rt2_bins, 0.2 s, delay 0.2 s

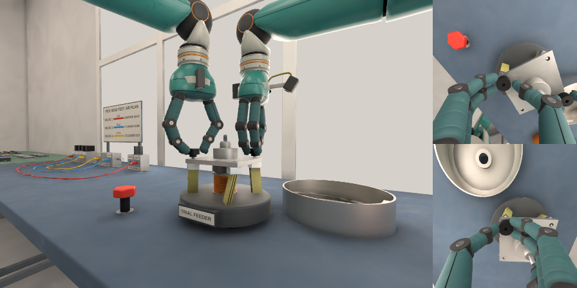R 587 -28 130, 0 -1 -100, -92 39 -1, 16, tips 0 -17 145, 12 16 146, -12 16 146. L 550 90 133, 0 0 -100, 52 -86 0, 23, tips 0 21 145, 12 -20 146, -12 -19 146. Base. Camera 187 9 143, 99 10 -2, 10 -99 0

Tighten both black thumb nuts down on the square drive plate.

0 128 127 129 127 128 41 253 128 129 128 128 128 128 128 128 128 128 128 128 128 128 215 204 128 128 128 128 127 129 128 128 128 128 128 128
